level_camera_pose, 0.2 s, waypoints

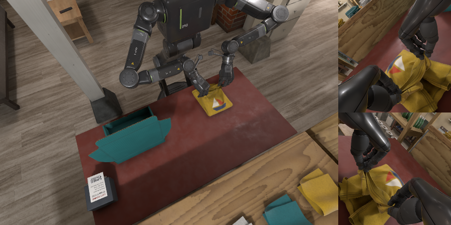R 160 855 605, 4 100 6, 78 0 -63, 0, tips 16 39 125, 22 53 126, 4 51 125, -12 47 122, -28 49 109. L 275 855 661, -7 100 0, -2 0 100, 0, tips 15 -40 124, 22 -50 126, 3 -48 124, -13 -46 122, -28 -48 109. Base. Camera 932, -4 88 48, 100 5 0
R540714401504600506578500437000t500500500i500500500m500500500r500500500l500500500 L569714415493600500498500600000t500500500i500500500m500500500r500500500l500500500 B500500500

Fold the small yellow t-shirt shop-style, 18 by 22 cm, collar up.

R541707398506600505578498437000t504535481i496478489m500491495r500501500l500501500 L570707412493600499498501600000t505465481i496521490m502508495r500499500l500499500
